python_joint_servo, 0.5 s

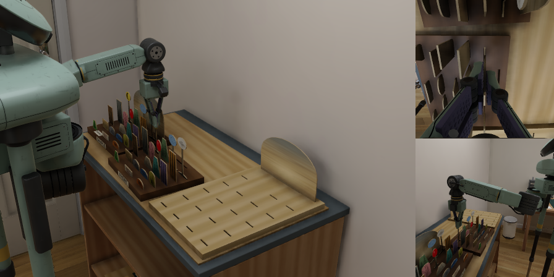R joints -73 104 81 87 76 99 87, 710 261 152, 0 0 -100, 98 -22 0, 2. Torso joints 617. Base. Camera -196 -957 784, 62 66 -42, 73 -68 1
arm.servo_j([-1.280, 1.822, 1.416, 1.513, 1.327, 1.732, 1.516])
arm.gripper.move(0.002)
torso.move(0.617)
base.move(0.000, 0.000, 0.000)

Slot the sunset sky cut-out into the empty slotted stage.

arm.servo_j([-1.275, 1.821, 1.421, 1.508, 1.327, 1.736, 1.517])
arm.gripper.move(0.014)
